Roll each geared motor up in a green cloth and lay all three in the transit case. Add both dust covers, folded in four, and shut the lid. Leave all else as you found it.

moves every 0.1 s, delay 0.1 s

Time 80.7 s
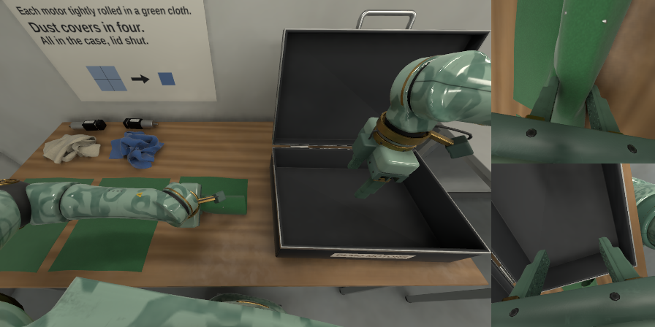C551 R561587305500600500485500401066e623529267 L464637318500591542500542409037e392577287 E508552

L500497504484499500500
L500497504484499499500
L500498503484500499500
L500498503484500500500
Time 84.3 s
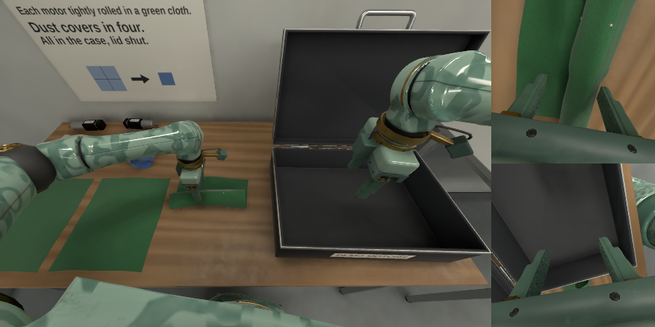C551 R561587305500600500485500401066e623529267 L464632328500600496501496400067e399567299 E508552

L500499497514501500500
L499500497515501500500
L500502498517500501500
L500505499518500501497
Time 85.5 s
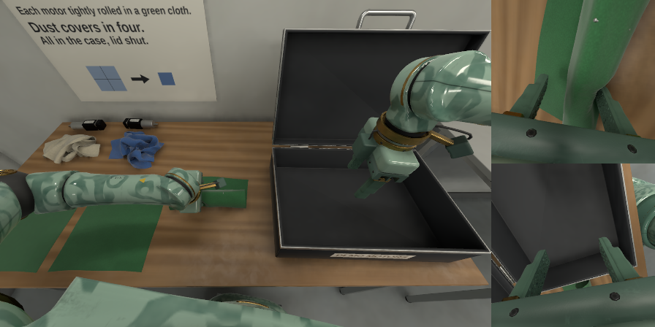C552 R561587305500600500485500401066e623529267 L463634326499589546500546411064e393574290 E508552

L500497494500500500503
L500494489501500500504
L500494487
L500495488501501500500
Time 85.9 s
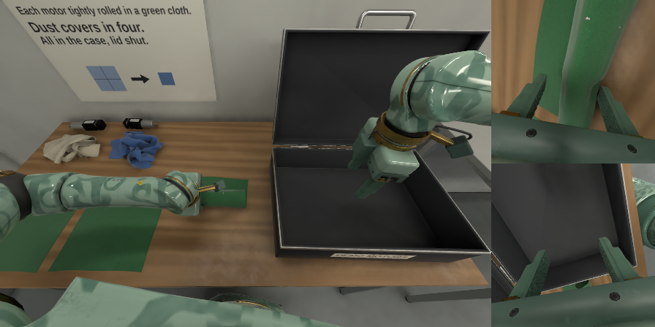C552 R561587305500600500485500401066e623529267 L463633324499588547500547412068e393574289 E508552

L500499490501501500500
L500504493501500500500
L500506495501500500497
L500506496501500500500
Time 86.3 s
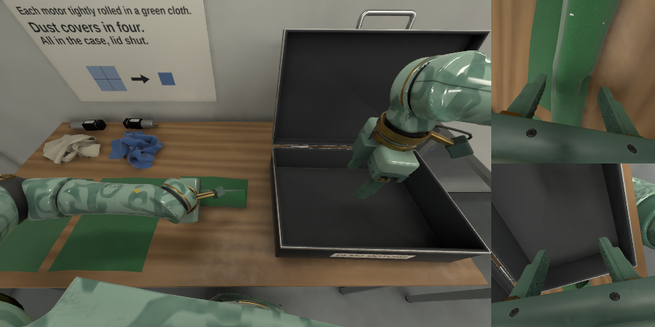C551 R561587305500600500485500401066e623529267 L464633320500587548500548413068e392575288 E508552

hold
L500501499
hold
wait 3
L500500505501500500493
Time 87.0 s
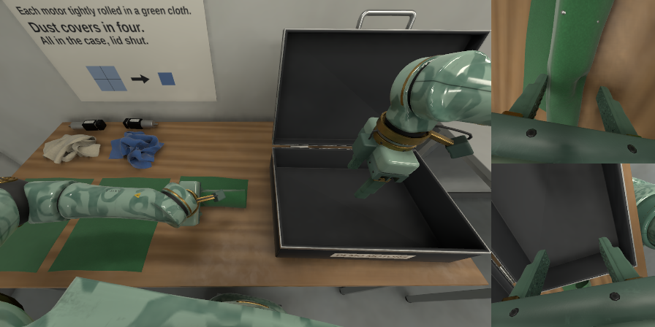C552 R561587305500600500485500401066e623529267 L464635319500587549500549413065e392576287 E508552

L500500510
L500501509501500499493
L500502504
L499501501500500500493
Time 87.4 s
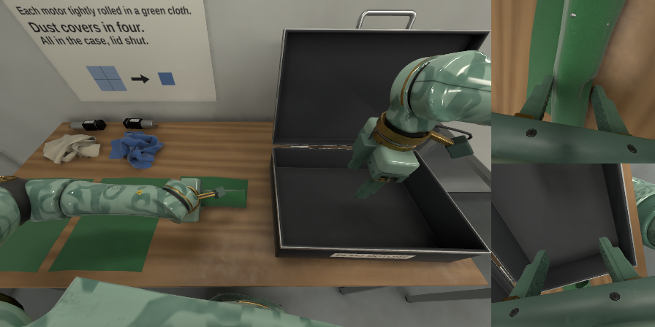C552 R561587305500600500485500401066e623529267 L464635322500587550500550413051e392576288 E508552

hold
L500500500500500500497
L500500499500500500494
L500500499
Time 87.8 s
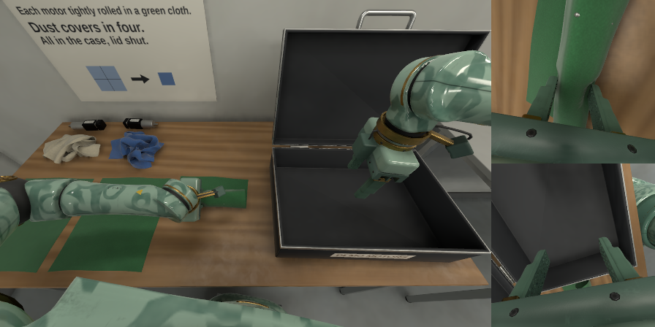C552 R561587305500600500485500401066e623529267 L463635323500587550500550413041e392576288 E508552

hold
hold
L500500500500500500495
hold
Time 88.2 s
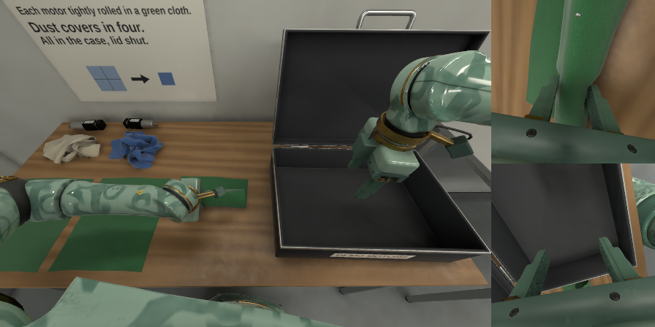C552 R561587305500600500485500401066e623529267 L463635323500587550500550413038e392576288 E508552

hold
L500500499500500500493
hold
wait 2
L500501501496500500500
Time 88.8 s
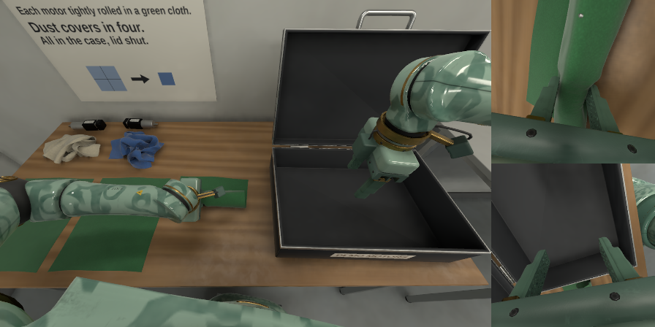C552 R561587305500600500485500401066e623529267 L463635323500586550500550414036e392576288 E508552

L500500502489500500500
L500500503484500500500
L500500504482500500504
L500500504482500500500
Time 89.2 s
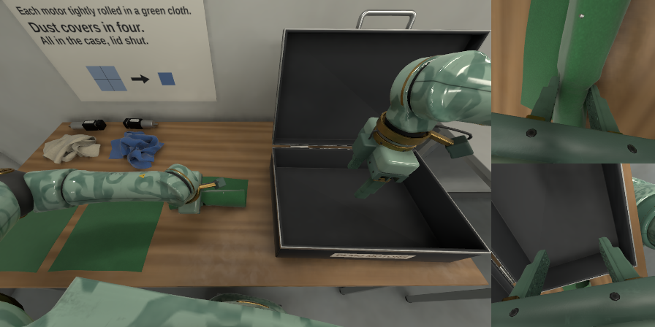C552 R561587305500600500485500401066e623529267 L463635324500594534500534406036e393573290 E508552

L500501503483500500500
L500501503483500500500
L499501503483500500500
L500501503484500500500
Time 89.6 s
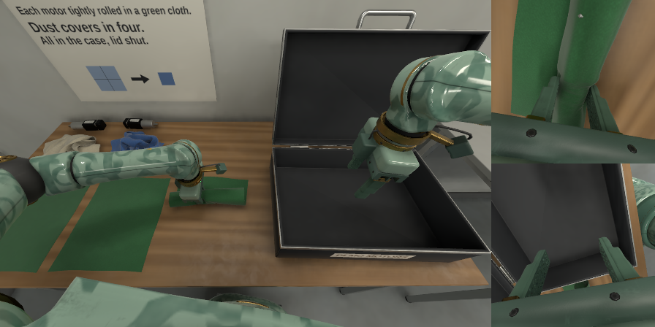C552 R561587305500600500485500401066e623529267 L463636325500600508500508400036e396570295 E508552

L500501503484500500500
L500501503483500500500
L500501503483500500500
L500500503483500500500
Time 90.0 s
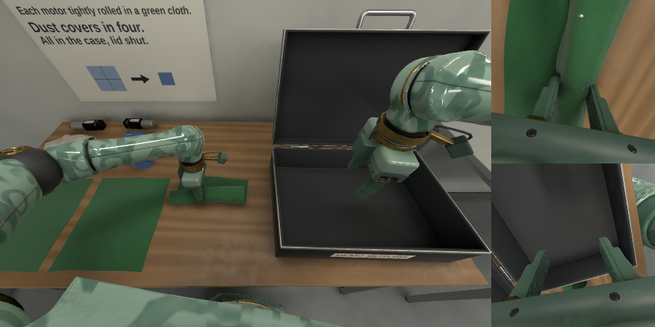C552 R561587305500600500485500401066e623529267 L464637326500598482500482402036e401569299 E508552

L500499503484500500500
L500498502488500500500
L500499501494499500500
hold
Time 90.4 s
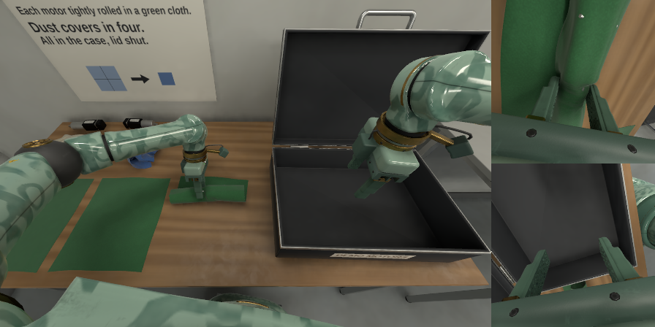C552 R561587305500600500485500401066e623529266 L464637327501592462500462408036e408569303 E508552

hold
hold
hold
L499498500500500501510
L499496501500501501512
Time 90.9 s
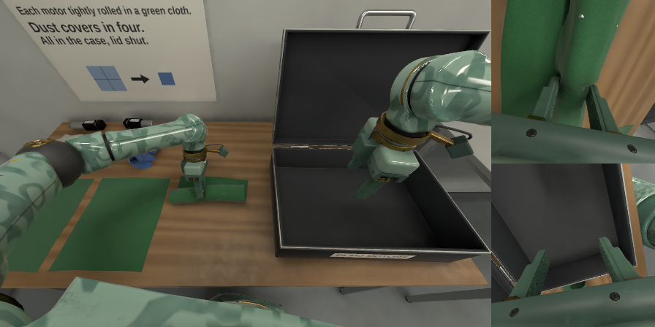C552 R561587305500600500485500401066e623529267 L464637328501592462501462408036e409569304 E508552

L500495502
L500495501500500500508
L500495500503500500500
L500494499506500500508
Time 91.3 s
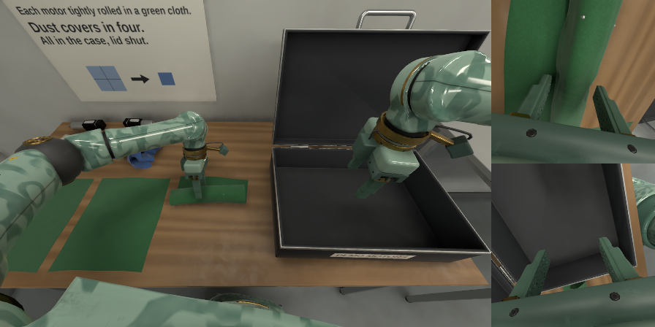C552 R561587305500600500485500401066e623529267 L463635328500593462500462407056e409568304 E508552

L500493498508500500500
L500494498509500500500
L500496498511500500500
L500498499513500500500
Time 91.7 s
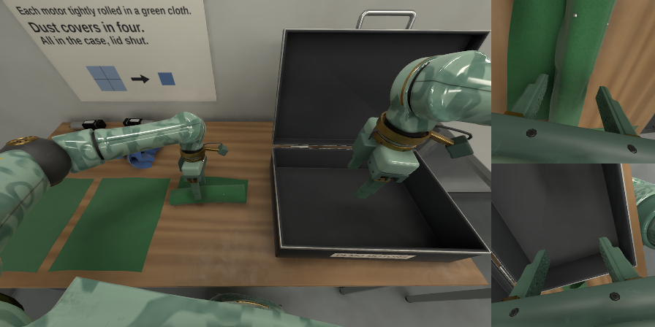C552 R561587305500600500485500401066e623529267 L463632328500597474500474403064e405566303 E508552

L499499499514500500500
L500499498515500500503
L500499498515500500500
L500498499515500500500
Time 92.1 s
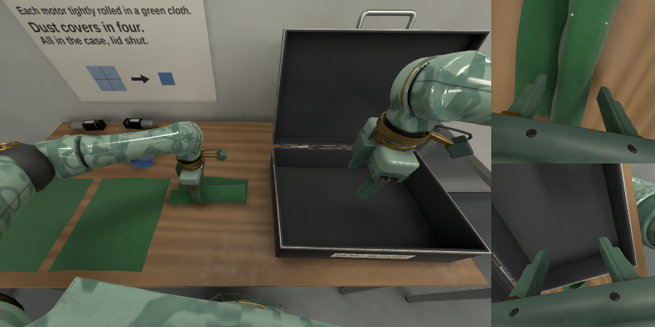C552 R561587305500600500485500401066e623529267 L463632327500600495500495400067e399566299 E508552

L500500498516500500500
L500501497517500500500
L500501497517501500500
L500501497517500500500
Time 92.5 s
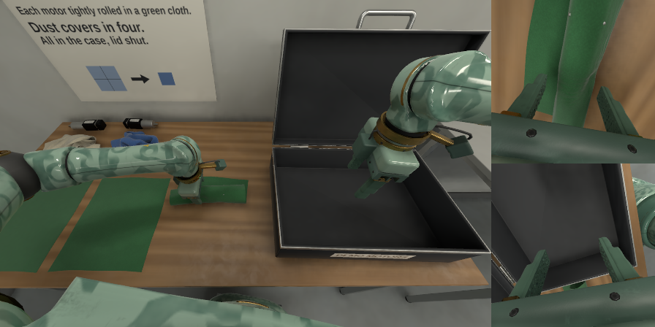C552 R561587305500600500485500401066e623529267 L463632327500598520500520402067e395568296 E508552

L500502498516500500500
L500503499514500500497
L500504500513500501500
L500504500512500501500
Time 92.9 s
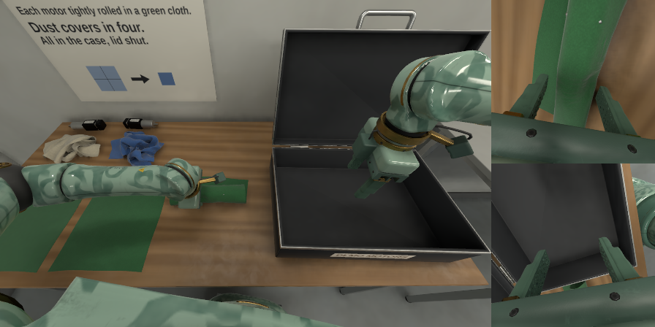C551 R561587305500600500485500401066e623529267 L463633326500591541500541409064e393571292 E508552

L500503500508501500500
hold
L500500500501500500500
hold
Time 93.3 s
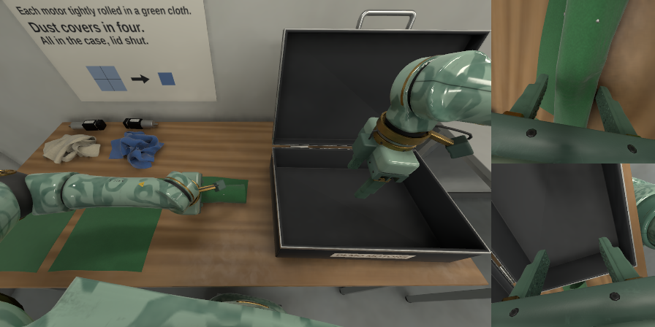C551 R561587305500600500485500401066e623529267 L463634326500587550500550413064e393574290 E508552

hold
hold
L500503501499500500493
L500506503
L500506503500500500493
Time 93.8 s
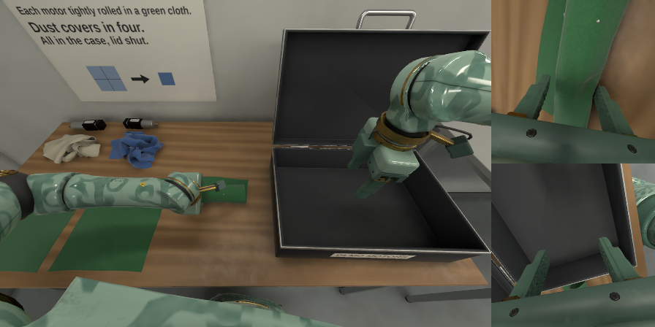C551 R561587305500600500485500401066e623529267 L463635327499587549500549413057e393574290 E508552

L500504502
L500502500500500499493
hold
L500499500500500500497
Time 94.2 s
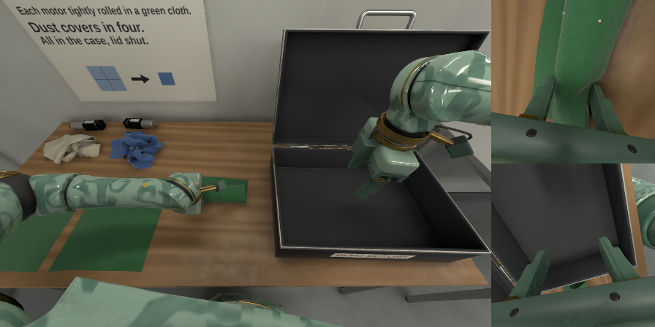C551 R561587305500600500485500401066e623529267 L463637328500587549500549413045e393575290 E508552

L500499500500500500493
hold
L500500500
L500500500500500500495
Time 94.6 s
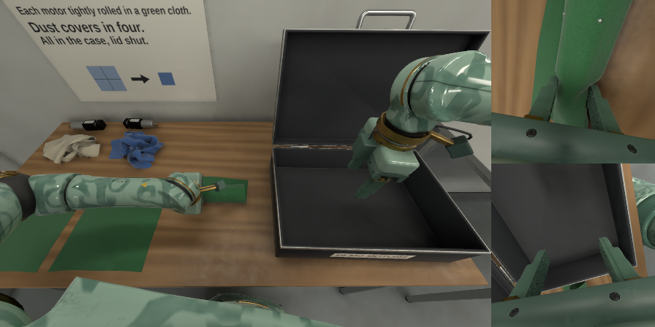C552 R561587305500600500485500401066e623529267 L464637328500587549500549413039e393575290 E508552

hold
L500500500500500500493
hold
hold
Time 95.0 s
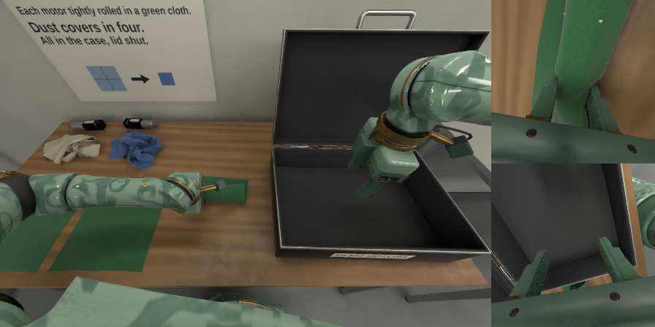C551 R561587305500600500485500401066e623529267 L464637328500587549500549413037e393575290 E508552

hold
L500500500499500500493
L500499501492500500504
L500498503485500500500
L500497504482500500500
L500497503482499500500
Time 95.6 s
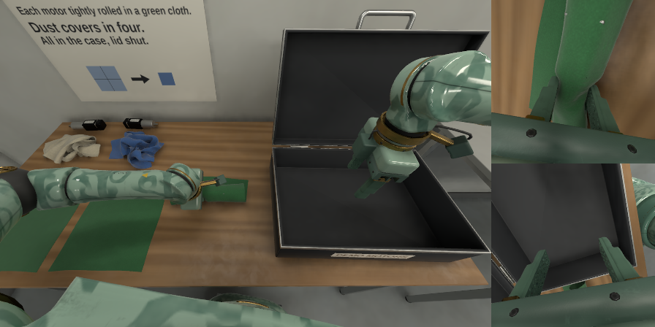C551 R561587305500600500485500401066e623529267 L463636328500592539500539408036e394573292 E508552

L500498504482499500500
L499498504482500500500
L500498504482499500500
L500499504482499500500
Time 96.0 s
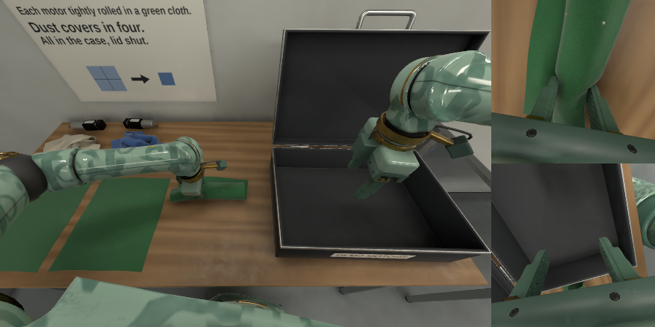C551 R561587305500600500485500401066e623529267 L463636330500599513500513401036e397569297 E508552

L500499504482499500500
L499499504482500500500
L499499504483500500500
L500500504483499500500
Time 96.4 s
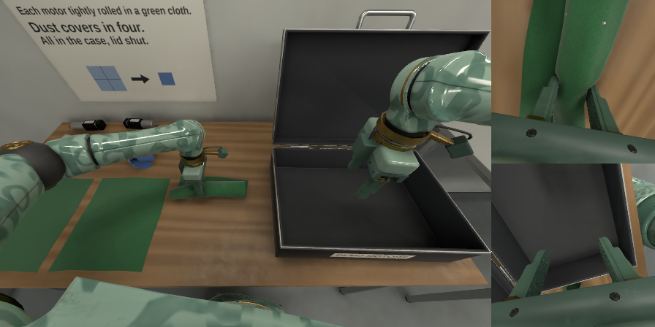C551 R561587305500600500485500401066e623529267 L463635331500599484500484401036e403567302 E508552

L500500504482499500500
L500500504482500500500
L500500504483500501500
L499500504483500501500
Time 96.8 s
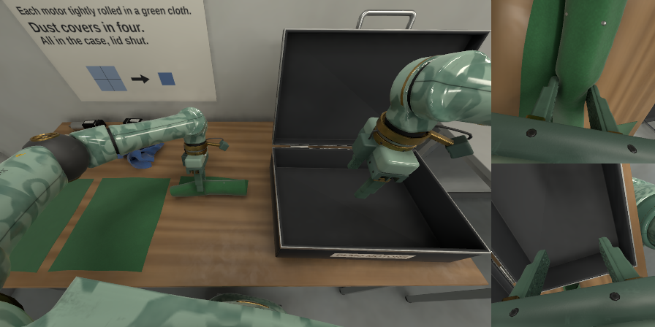C551 R561587305500600500485500401066e623529267 L463635333501591458500458409036e413567306 E508552

L499501504483500500500
L500501504484499500500
L500500502490499501500
L500500501
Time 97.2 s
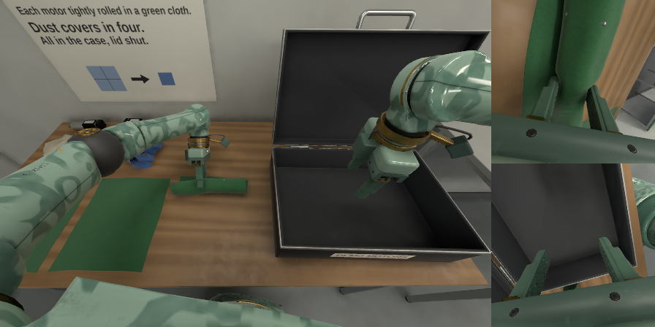C551 R561587305500600500485500401066e623529267 L463635335501577436500436423036e430568310 E508552

hold
hold
hold
L500499502501500501510
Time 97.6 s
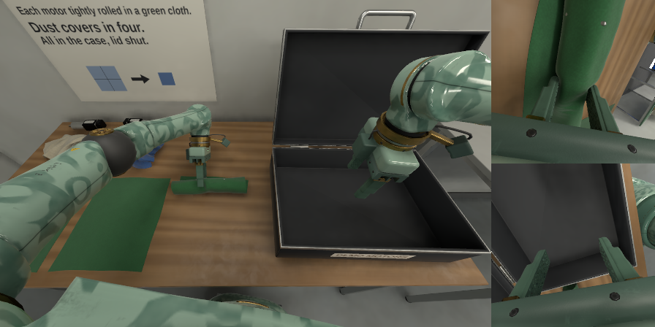C551 R561587305500600500485500401066e623529267 L464635335500575434500434425036e433568311 E508552

L499498504501500501512
L500497504
L500497504501500500508
L499497505504500500500
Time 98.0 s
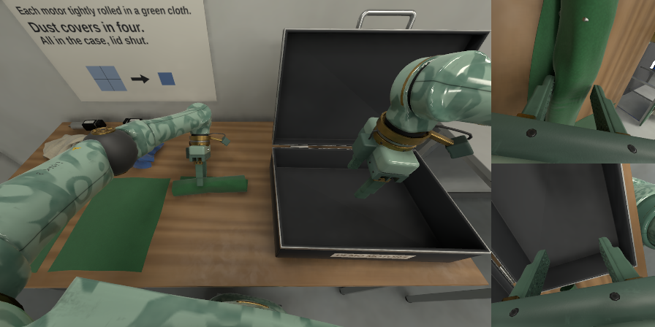C552 R561587305500600500485500401066e623529266 L463635336500575434500434425048e434568311 E508552

L500496505507500500508
L500496505508500500500
L499497504509500500500
L499498502511500500500
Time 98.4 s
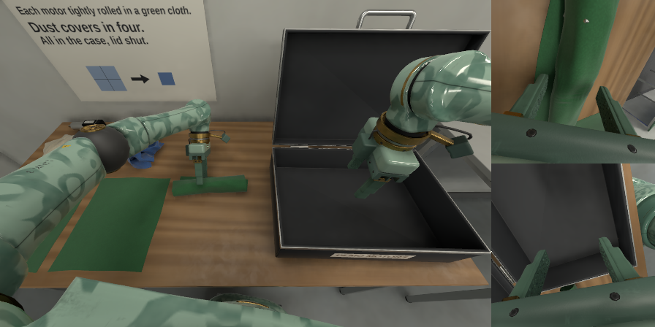C552 R561587305500600500485500401066e623529267 L464633338500580441500441420064e430566311 E508552

L500499499514500500500
L500499498516500500500
L500498498517500500500
L500498499517500500500
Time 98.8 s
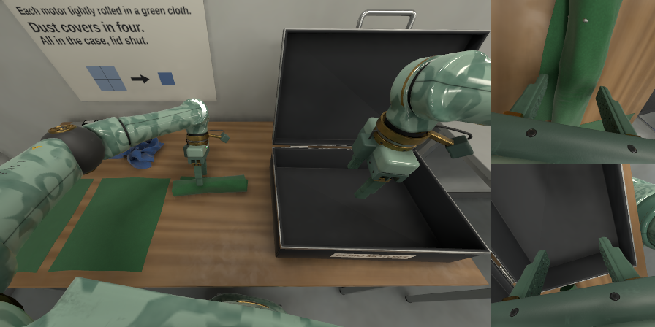C552 R561587305500600500485500401066e623529266 L463633339499591458501458409064e418565309 E508552

L500498499516500500503
L500498499516500500500
L500498499516500500500
L500499498515500500500
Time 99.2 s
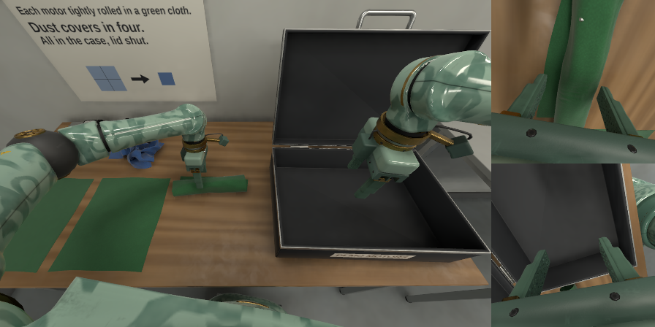C552 R561587305500600500485500401066e623529267 L463632338499598482501482402067e407564305 E508552

L500500498514500500500
L500501497514500500500
L500501497514501500500
L499500497514501500500
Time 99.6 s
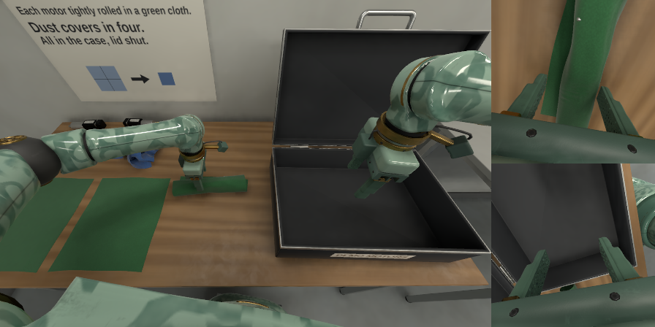C552 R561587305500600500485500401066e623529266 L463632338499600504501504400067e401565301 E508552

L500500498514500500500
L500501498514500500500e492501493
L500500498514500500497
L500501498514500500497
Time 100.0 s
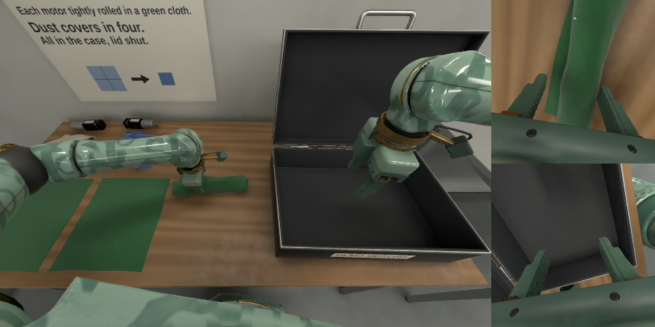C552 R561588305500600500485500401066e623530267 L463632337499597525501525403067e397566298 E508552

L500504498513500500500
L500505500513500500500
L500504500513500500500
L500502500508501500500
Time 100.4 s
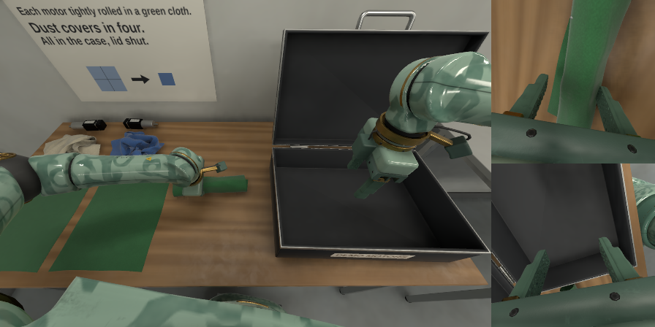C552 R561588305500600500485500401066e623530267 L463634337499590544501544410064e395569295 E508552

hold
hold
hold
R500499500
R500498499e501502500 L500499499e499503502
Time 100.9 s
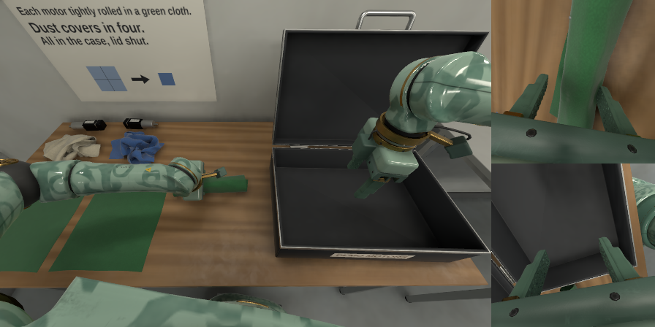C552 R561588305500600500485500401066e623530267 L463634337500587550500550413064e395571293 E508552

Re501504501 L500498500e498507504
Re501506502 Le497510505
Re501507502 Le497510505
Re501507502 Le498511506
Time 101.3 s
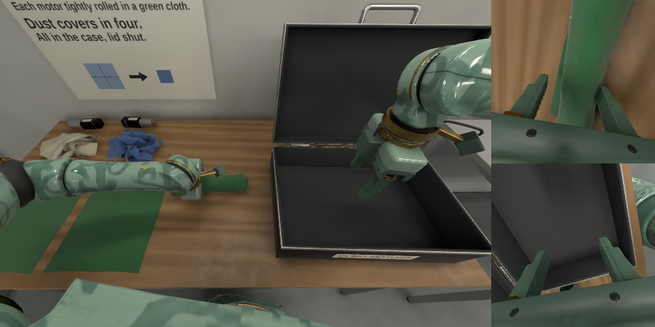C552 R561583304500600500485500401066e623527265 L463630335500587550500550413064e394569293 E508552

Re501507502 Le498511506
R500500500e501507502 L500500500e498510505
R500501500e500505502 L500501500e499508504
Re500503501 Le500505503
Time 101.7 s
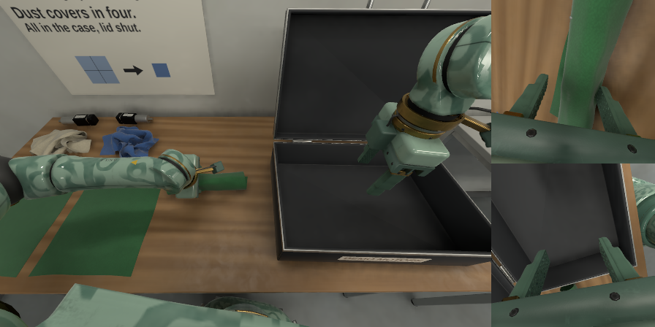C552 R561576301500600500485500401066e623523263 L463623333500587550500550413064e392567292 E508552

hold
hold
hold
hold
L500500493499499500497
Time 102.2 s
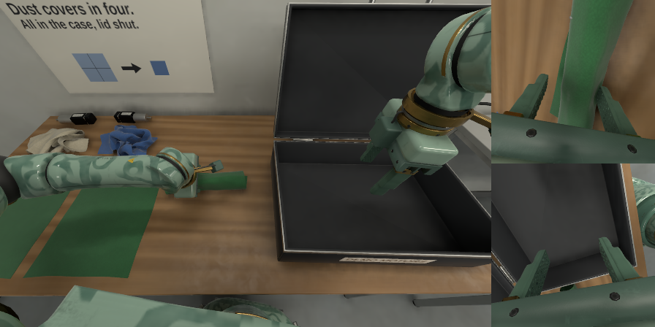C551 R560575300500600500485500401066e623522263 L463621332500587550500550413064e392566293 E508552

L500500487498499500497
L500499490498500500500
L500500496
hold
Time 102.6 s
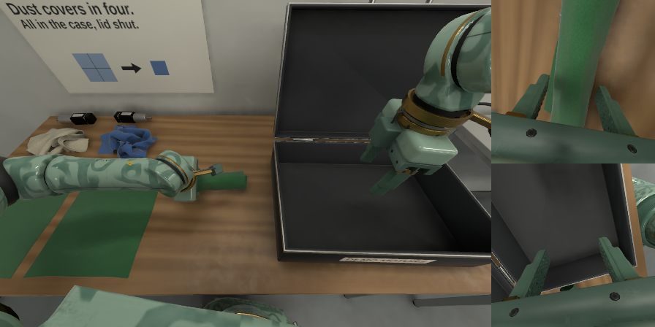C551 R560575300500600500485500401066e623522263 L463621329499588548501548412061e391566292 E508552

hold
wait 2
L500502502500501500493
L500505504
L500505503500500500493
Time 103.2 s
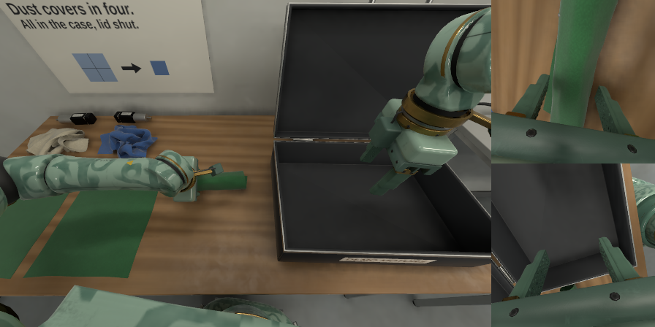C552 R560575300500600500485500401066e623522263 L463622329500588548500548412056e392566292 E508552

L500503501
L500501500500500500493
hold
hold
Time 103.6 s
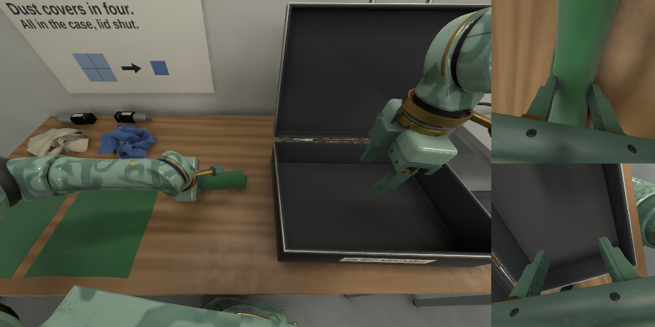C552 R560575300500600500485500401066e623522263 L463623330500588548500548412042e392567292 E508552

L500500500500500500496
hold
hold
hold
L500500499500500500495
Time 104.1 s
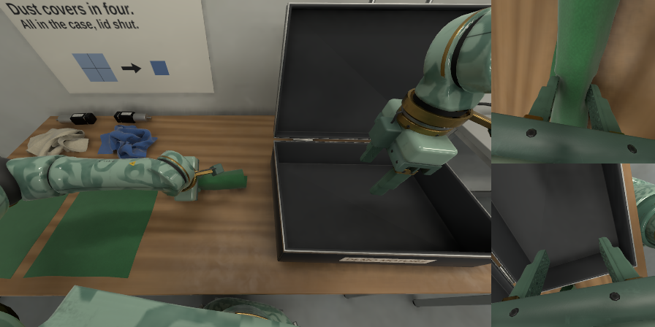C551 R560575300500600500485500401066e623522263 L463623330500588548500548412039e392567292 E508552

hold
L500501500
hold
L500501499499500500493
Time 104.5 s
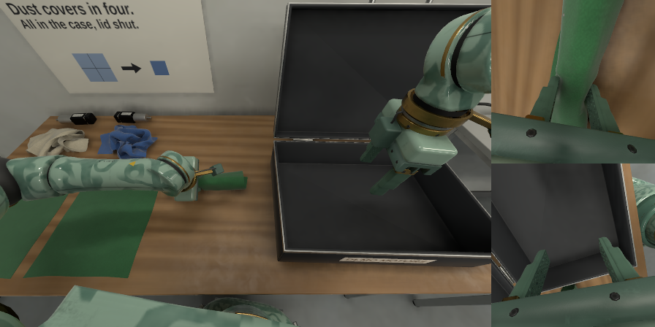C551 R560575300500600500485500401066e623522263 L463623330500588548500548412037e392567292 E508552

hold
hold
hold
L500502501496501500500
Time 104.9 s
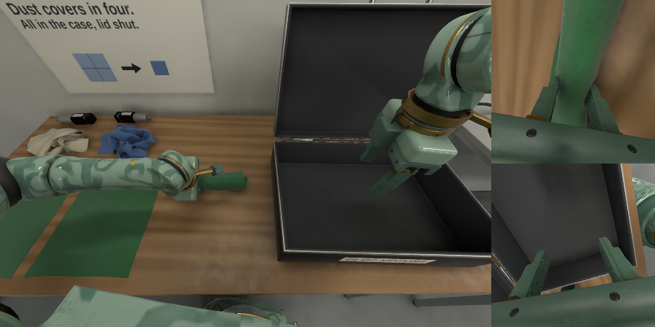C551 R560575300500600500485500401066e623522263 L463623330500588548501548412036e392567292 E508552

L500502502489501500500
L500501503483500500500
L500501504481500500500
L500502504481500500500
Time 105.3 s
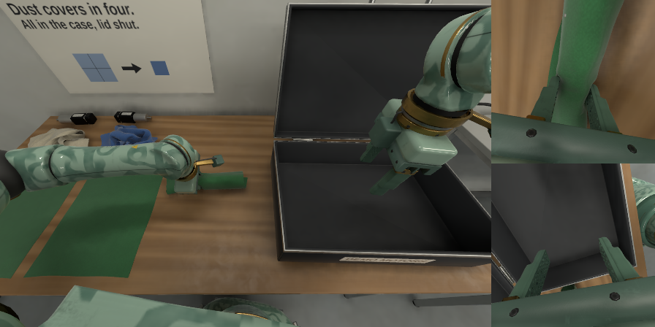C551 R560575300500600500485500401066e623522263 L463623331500595532500532405036e393564294 E508552

L500501504481499500500
L500502503481499500500
L500502503481500500500
L500502504481500500500
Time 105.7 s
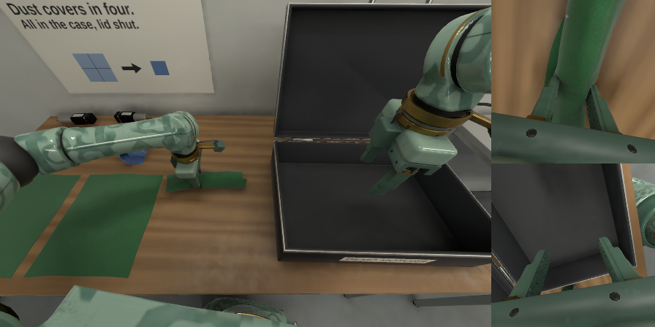C551 R560575300500600500485500401066e623522263 L462623332499600505500505400035e397561299 E508552

L501501504481500499500
L501501504482500500500
L500502504482500500500
L500502504482500500500
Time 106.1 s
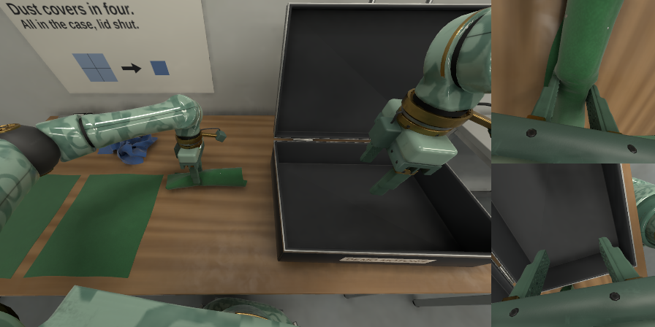C551 R560575300500600500485500401066e623522263 L463623334499597477500477403035e404560304 E508552

L500501504483499500500
L500501503483499500500
L500502503482500500500
L500501503486500500500
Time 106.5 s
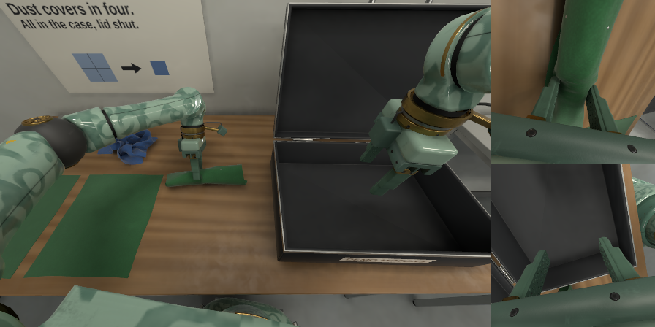C551 R560575300500600500485500401066e623522263 L463622335500587451500451413035e414559308 E508552

hold
hold
hold
hold
